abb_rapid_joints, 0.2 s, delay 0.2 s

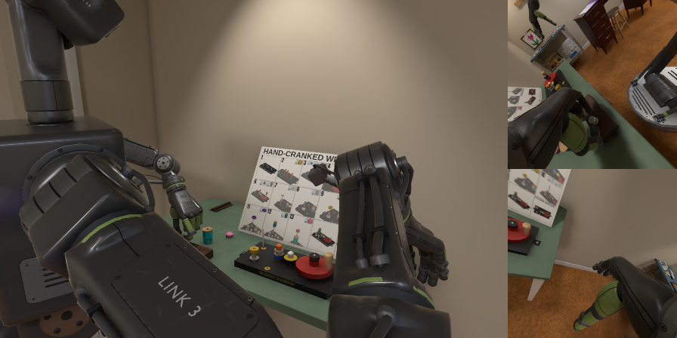R joints 40 76 -29 125 64 -79 42, 433 -331 968, -1 0 -100, 100 1 -1, 96, tips 15 -12 123, 21 106 124, 4 106 125, -13 107 122, -28 104 102. L joints 80 85 -102 128 105 -47 -51, 298 241 844, -1 0 -100, -16 99 0, 14, tips 17 -27 106, 17 -67 108, 7 -43 74, -10 -40 66, -22 -39 60. Torso joints 380. Base. Camera 17 -589 1264, 52 82 -24, 85 -53 -1
T_ROB_R: MoveAbsJ [40.3,75.7,-28.7,125.2,63.8,-78.7,41.7], vmax, fine, tool0;
T_ROB_R: g_MoveTo 96.0;
T_ROB_R: Set_thumb [15.0,-12.1,123.1];
T_ROB_R: Set_index [21.1,105.7,124.2];
T_ROB_R: Set_middle [4.0,106.4,125.3];
T_ROB_R: Set_ring [-12.5,106.7,121.6];
T_ROB_R: Set_little [-28.1,104.4,102.2];
T_ROB_L: MoveAbsJ [80.1,84.7,-101.5,128.0,105.1,-46.5,-50.8], vmax, fine, tool0;
T_ROB_L: g_MoveTo 13.6;
T_ROB_L: Set_thumb [17.2,-26.8,106.4];
T_ROB_L: Set_index [17.2,-67.4,107.8];
T_ROB_L: Set_middle [6.6,-43.4,74.3];
T_ROB_L: Set_ring [-9.8,-40.4,66.2];
T_ROB_L: Set_little [-21.5,-39.2,59.8];
Set_torso [379.9];
Set_base [0.0,0.0,0.0];

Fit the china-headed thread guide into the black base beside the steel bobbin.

T_ROB_R: Set_thumb [14.9,-12.0,123.1];
T_ROB_R: Set_index [21.1,105.6,124.3];
T_ROB_R: Set_ring [-12.6,106.7,121.6];
T_ROB_R: Set_little [-28.2,104.3,102.2];
T_ROB_L: MoveAbsJ [80.1,84.8,-101.5,128.1,105.1,-46.5,-50.7], vmax, fine, tool0;
T_ROB_L: g_MoveTo 5.1;
T_ROB_L: Set_thumb [17.2,-31.8,106.4];
T_ROB_L: Set_index [17.5,-59.1,108.0];
T_ROB_L: Set_middle [6.6,-43.4,74.4];
T_ROB_L: Set_ring [-9.8,-40.4,66.4];
T_ROB_L: Set_little [-21.3,-39.2,59.9];
Set_base [-0.1,0.0,0.0];
